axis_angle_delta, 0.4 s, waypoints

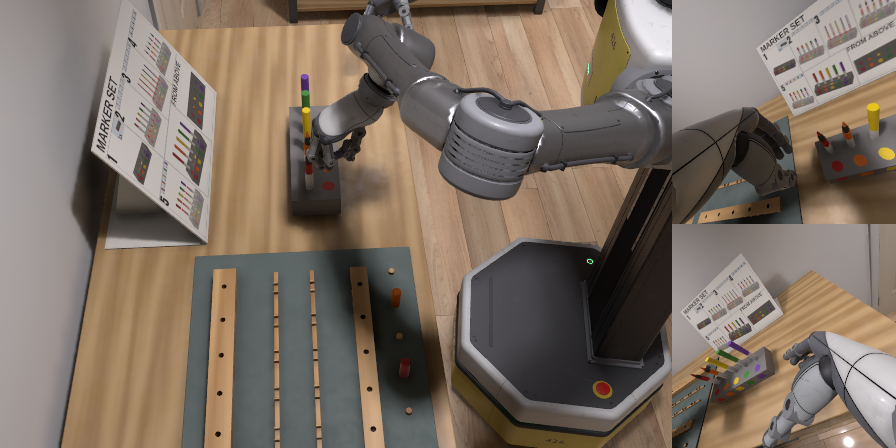R 526 -187 139, -2 91 -42, 91 -16 -38, 104, tips 9 -10 133, 25 112 135, 6 113 135, -11 113 131. L 573 202 185, -3 -1 -100, -90 -44 3, 24, tips 15 -30 135, 26 -71 136, 7 -71 135, -11 -43 71. Base. Camera 460 1104 1145, 8 -62 -78, -99 -13 0

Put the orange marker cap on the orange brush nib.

right position: 0.0 0.0 0.0; rotation: -0.90 -0.39 -0.17 0.1; index: 0.0 0.0 0.0; middle: 0.0 0.0 0.0; ring: 0.0 0.0 0.0
left position: -6.7 9.6 -4.2; rotation: 0.03 -0.01 1.00 27.2; gripper: 2.5; thumb: 0.0 0.0 0.0; index: 0.0 0.0 0.0; middle: 0.0 -0.1 0.0; ring: 0.0 0.0 0.0
base: 0.0 0.0 0.0
